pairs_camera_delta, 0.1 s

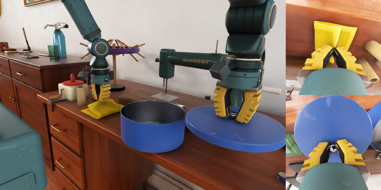R 197 41 422, -2 96 29, -75 -21 63, 14. L -167 11 778, -2 96 28, -74 -21 64, 1. Camera 299, 2 -96 -29

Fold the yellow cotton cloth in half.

R: position x=+0 y=+0 z=+0 rotation rx=-0.1 ry=+0.0 rz=+0.0 grip=-11 | L: position x=-15 y=+12 z=+18 rotation rx=+0.1 ry=+0.0 rz=+0.0 grip=+1
